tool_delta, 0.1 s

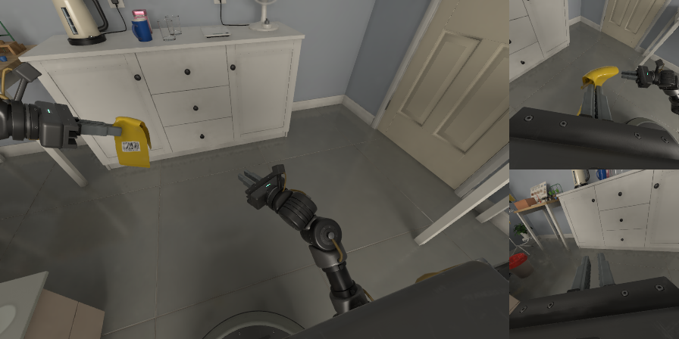R -32 465 429, -66 17 73, 74 0 67, 14. L -323 267 390, 63 53 57, 67 0 -74, 2. Base. Camera 1107, 0 71 70, 100 0 0

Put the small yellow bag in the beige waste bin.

R499500501500500500500 L500499501500500500503 B550500500
